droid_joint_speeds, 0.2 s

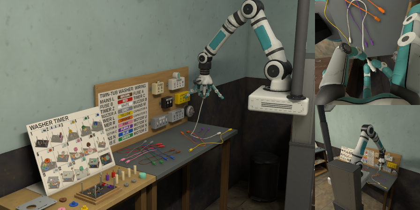R joints 15 22 117 -5 39 59, 515 -135 224, 3 -7 -100, 35 -93 7, 19, tips 0 -18 133, 111 -36 130, 11 14 133, -11 14 133, -111 -36 131. Torso joints 794. Base. Camera -255 2130 721, 42 -88 -22, -90 -43 0

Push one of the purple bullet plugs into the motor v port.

[-0.18, -0.45, 0.02, -0.16, 0.19, -0.86, 0.97, 0.000, 0.000, 0.000, 0.000, 0.000, 0.000, -0.005, 0.000, -0.002, 0.006, -0.001, 0.002, 0.000, 0.000, 0.000, 0.000, 0.000, 0.000, 0.00]
